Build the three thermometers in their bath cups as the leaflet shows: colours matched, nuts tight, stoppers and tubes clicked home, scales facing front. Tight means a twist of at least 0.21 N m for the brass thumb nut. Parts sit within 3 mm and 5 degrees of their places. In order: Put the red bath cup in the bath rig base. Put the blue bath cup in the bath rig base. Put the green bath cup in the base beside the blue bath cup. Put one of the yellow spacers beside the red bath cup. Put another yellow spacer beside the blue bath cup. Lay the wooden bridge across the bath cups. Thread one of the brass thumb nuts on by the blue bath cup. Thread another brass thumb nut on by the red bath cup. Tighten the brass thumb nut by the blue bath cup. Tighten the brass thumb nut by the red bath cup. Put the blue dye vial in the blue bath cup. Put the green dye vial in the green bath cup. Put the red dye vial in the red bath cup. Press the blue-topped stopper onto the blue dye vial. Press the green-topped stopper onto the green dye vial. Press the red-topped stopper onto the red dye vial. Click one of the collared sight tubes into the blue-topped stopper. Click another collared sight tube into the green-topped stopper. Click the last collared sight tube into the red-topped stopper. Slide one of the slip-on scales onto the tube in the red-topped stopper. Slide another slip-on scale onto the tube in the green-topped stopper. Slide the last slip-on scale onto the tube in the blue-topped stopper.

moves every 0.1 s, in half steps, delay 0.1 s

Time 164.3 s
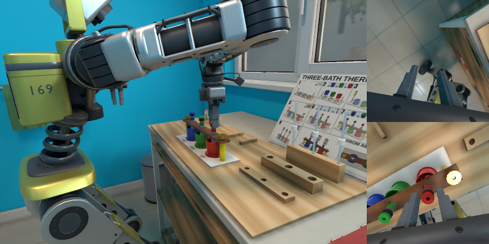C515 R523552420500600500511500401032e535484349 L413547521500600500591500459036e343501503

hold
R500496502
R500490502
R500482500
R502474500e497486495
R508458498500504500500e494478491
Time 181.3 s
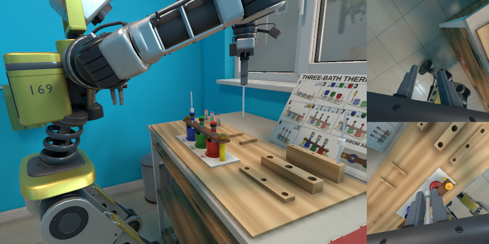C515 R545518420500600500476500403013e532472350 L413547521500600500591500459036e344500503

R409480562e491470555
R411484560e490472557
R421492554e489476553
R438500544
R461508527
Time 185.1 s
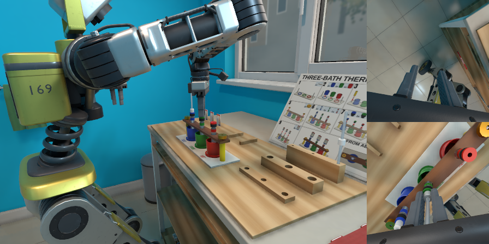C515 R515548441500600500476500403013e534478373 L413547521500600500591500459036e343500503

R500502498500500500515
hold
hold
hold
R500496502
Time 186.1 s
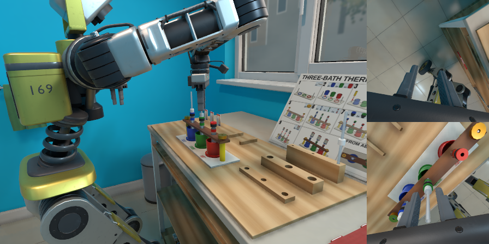C515 R515540441500600500477500403028e533475371 L413547521500600500591500459036e344500503

R502410500e484456493
R510400492
R522396481498500500504
R545410462
R566432445
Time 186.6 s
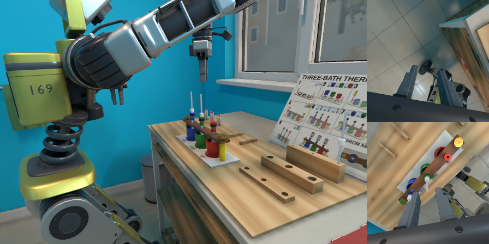C515 R519514438500600500477500403032e530465367 L413547522500600500591500459036e343500503

R581460431e500504434
R588482426e502512432
R590498425e503522436
R590508425e502526442
R590512423e499526449
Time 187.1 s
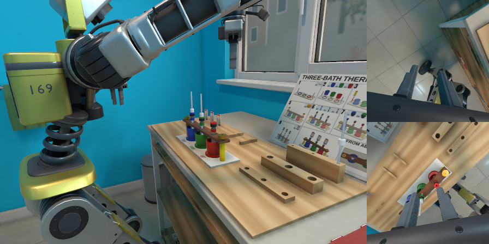C515 R542506419499600500477500403032e530467351 L413547521500600500591500459036e343500503

R590508423e497520456
R590508423
R590508425
R592512425
R592512425
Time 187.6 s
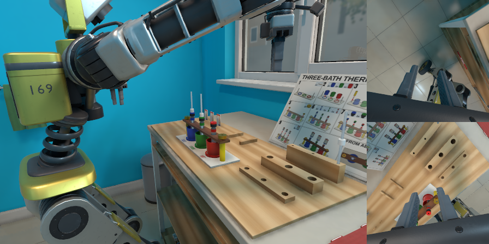C515 R567509398499600500477500403032e530473340 L413547521500600500591500459036e343500503

R590516425
R587526428
R582542433
R575558441
R554566458
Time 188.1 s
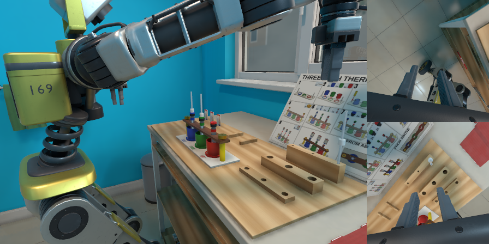C515 R591517378499600500476500403032e531478340 L413547521500600500591500459036e343500503

R532566477
R516552490
R507536496e499504496
R502518500e497500495
hold
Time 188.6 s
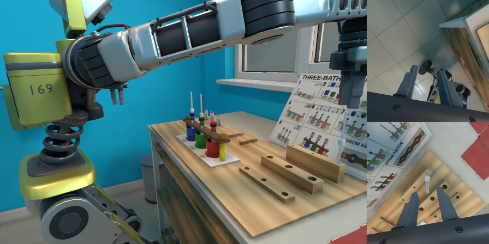C515 R597531373500600500476499403032e533483341 L413547521500600500591500459036e343500503

hold
hold
R500518502
R498540502
R500564500
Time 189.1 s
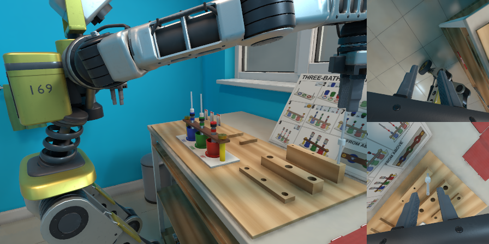C515 R597533373500600500476500403032e533484341 L413547522500600500591500459036e344500503

R500578500502500500500
R500578500
R500564500
R500542500
R500522500
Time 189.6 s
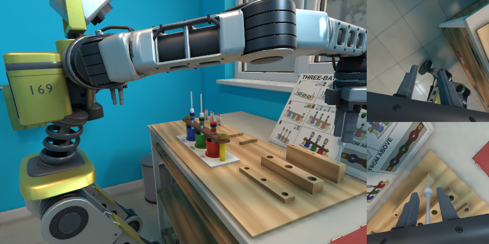C515 R597552373500600500476500403032e533491339 L413547521500600500591500459036e344500503

R500508500
hold
hold
R500500500500500500475
hold
hold
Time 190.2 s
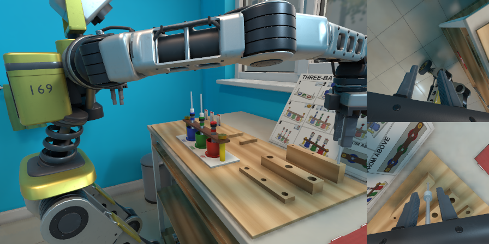C515 R597554373500600500476500403018e534492339 L413547521500600500591500459036e343500503

hold
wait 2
R500488500
R500476500
R498458500
R500444500
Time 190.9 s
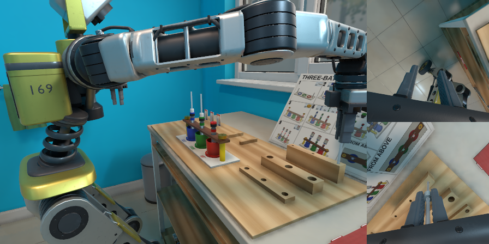C515 R597551373500600501476501403013e533491339 L413547521500600500591500459036e344500503

R500432500
R495426503
R468428521
R437434540e486468474
R415448553
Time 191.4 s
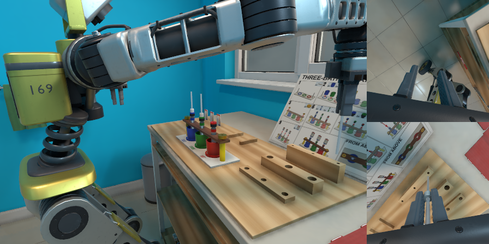C515 R594533375500600501476501403013e532485338 L413547521500600500591500459036e343500503

R405460561
R399468565
R397472565
R397474565
R397474565e499476513
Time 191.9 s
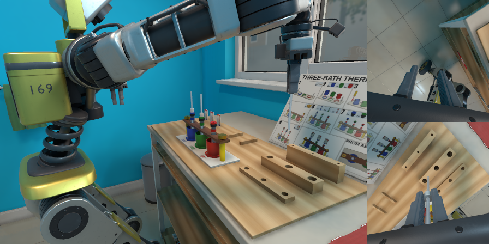C515 R569522391501600500477500403013e529480332 L413547521500600500591500459036e343500503

R396474567
R396474567
R398478567
R399482565
R410488558e502468547
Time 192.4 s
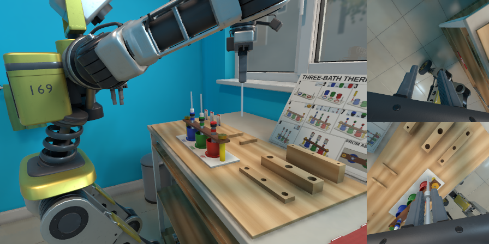C515 R541515409501600500476500403013e530474339 L413547521500600500591500459036e344500503

R426496547
R451508531
R473514518
R490510508
R497504503
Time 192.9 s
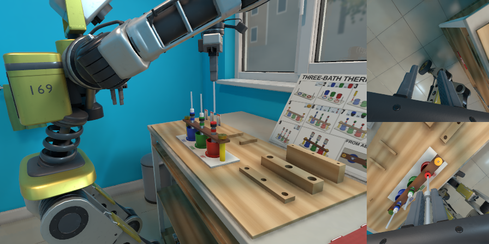C515 R524515419500600500476500403013e530469348 L413547521500600500591500459036e344500503

hold
hold
hold
R500508500
R500520498
R502534498
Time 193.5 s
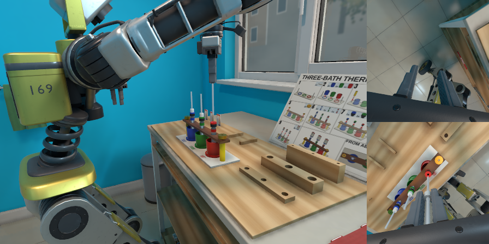C515 R523516420500600500476500403013e530469348 L413547521500600500591500459036e343500503

R502540500
R500532500
R500518502
R500508500
hold
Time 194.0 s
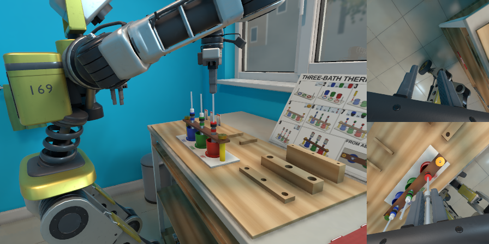C515 R524524419500600500476500403013e532472348 L413547521500600500591500459036e344500503

hold
R500516500
R500534502
R500556502e505514503
R500570500
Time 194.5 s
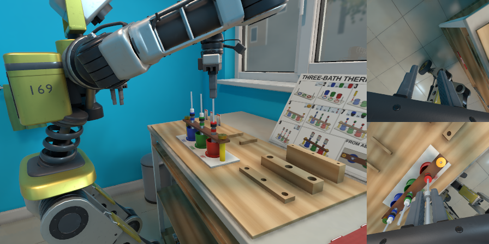C515 R524529420500600500476500403013e532474348 L413547521500600500591500459036e343500503

R500570500
R500564500
R500550500
R500534500
R500524500
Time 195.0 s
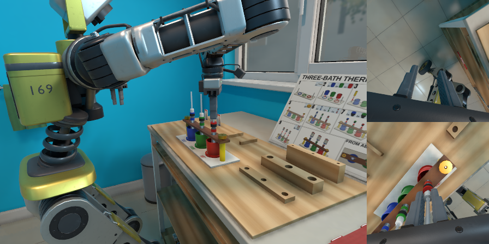C515 R524546420500600500476500403013e534480349 L413547521500600500591500459036e343501503

R500520500
R500518500
R500524498
R500524498
hold
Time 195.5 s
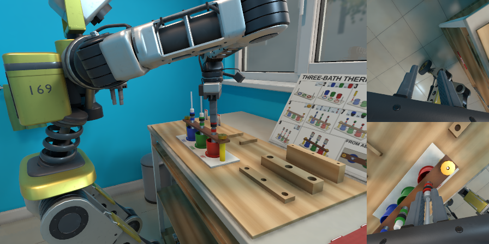C515 R524548420501600501476501403014e535482349 L413547521500600500591500459036e343500503

hold
R501522496
R501520496
R501512496
R499502496
R500500498
R500500500498500500515
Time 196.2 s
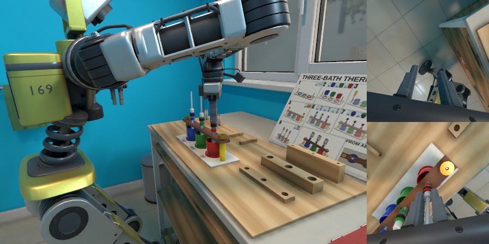C515 R524548420500600501476501403013e535482349 L413547521500600500591500459036e343501503

hold
hold
hold
R500498500
R500486500
R500470500e496482499
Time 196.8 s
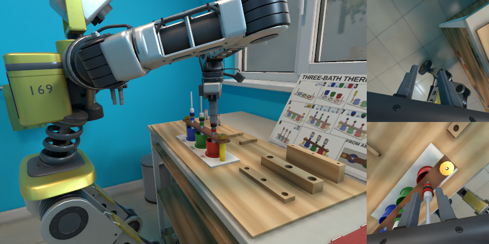C515 R524548420500600500477500403028e535482349 L413547522500600500591500459036e344501503

R500450500e493472495
R500434500
R500420500
R500408500
R500394500
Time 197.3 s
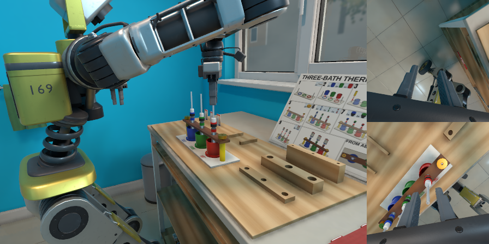C515 R524531420500600500476500403028e533475348 L413547521500600500591500459036e344500503

R503388493500500500540e483456497
R507404468500500500540e480468474
R516434439500500500540e483492448
R521494418500500500513e486526425
R523550409e485550411
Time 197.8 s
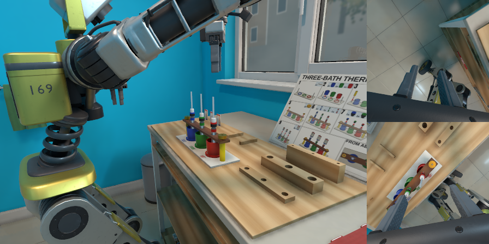C515 R526507411500600501477501403080e528468342 L413547522500600500591500459036e343500503

R523582409
R522588413
R521590416
R519586418
R517574429
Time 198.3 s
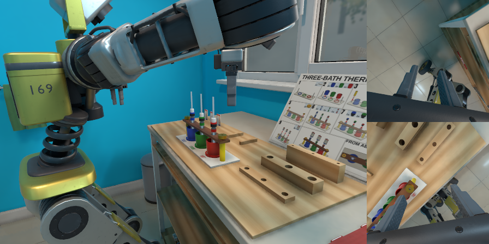C515 R532529386500600501477501403080e522485318 L413547522500600500591500459036e343500503

R515560444
R510542461
R507528474
R503514487
hold
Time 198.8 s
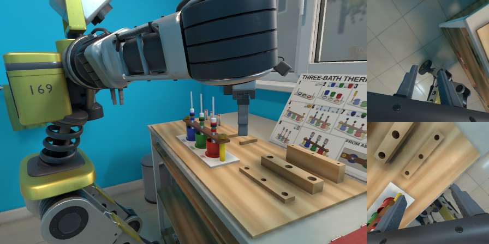C515 R535542374500600500477500403080e513495306 L413547521500600500591500459036e343500503

hold
B500500499
B500500491
B500500478
L502500500 B500500462
R500500498 B500500449
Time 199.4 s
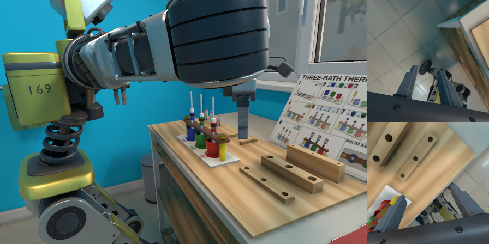C515 R534542369500600500472500404080e510495303 L418547522500600500589500455036e347500505

R500500498500502500500 L502500500 B500500439
R500500498 B500500433
B500500431
B500500433
B500500439
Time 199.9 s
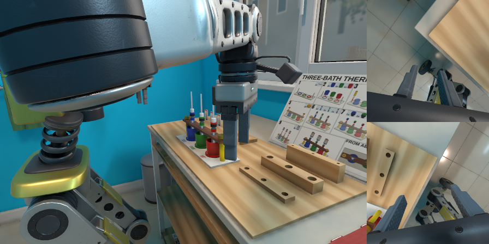C515 R524542342500600500449500414080e485496285 L448547518500600500576500435036e373500520

B500500448
B500500461
B500500476
R500500502 B500500490
L498500502
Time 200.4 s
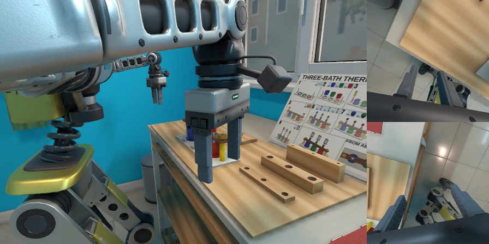C515 R514542327500600500437500423080e464496275 L466547512500600500565500424036e395500526

R502500502
hold
hold
L502500500
L518502500500504498500
L539506500502506498516
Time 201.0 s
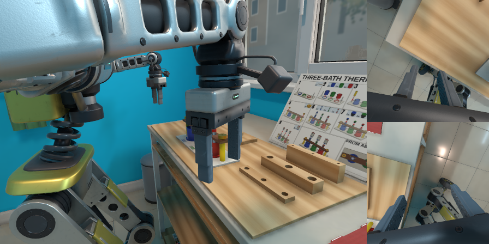C515 R514542327500600500437500423080e464495275 L466547513500600500565500424036e395500526

L564510501503510495500
L582512501503514493500
L600514499503514493500
L612514498505514493500
L618516499505516493500
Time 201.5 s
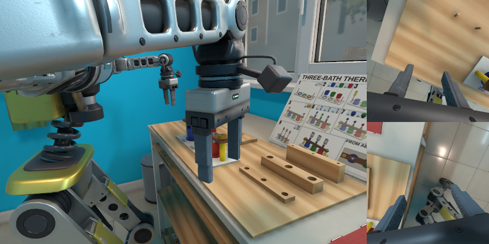C515 R514542327500600500437500423080e464495275 L485550513504600502557499418052e412497530

L621516501504516491500e603484492
L621516501504514491500e599490487
L621514501504514491500e598496479
L618520499505514493500e600500470
L615522500505514493500e596500463
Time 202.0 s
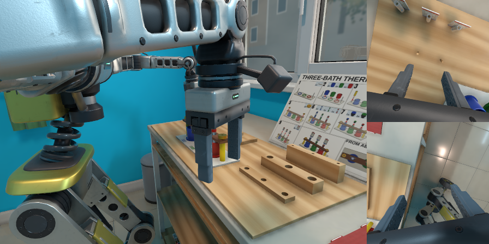C515 R514542327500600500437500423080e464495275 L517554513511599504545499410052e441494527

L598524499505512493500e580510464
L578524500505508495500e560516467
L549526502e543512472
L527522502502502498500
L511510502
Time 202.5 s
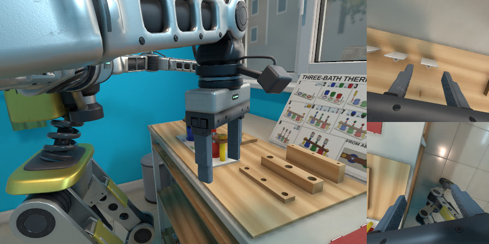C515 R514542327500600500437500423080e464495275 L541561513515599506536501407052e462497518

hold
hold
hold
L500512500
L500524500500498500500
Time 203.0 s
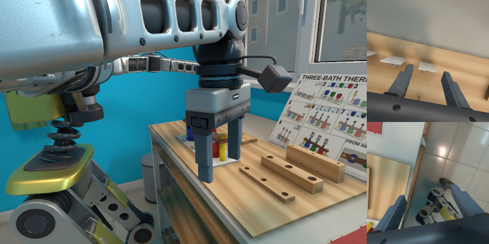C515 R514542327500600500437500423080e464495275 L542563513516598507536500407052e463497518

L500534500
L500536500
L500528502
L500516502
L500506500
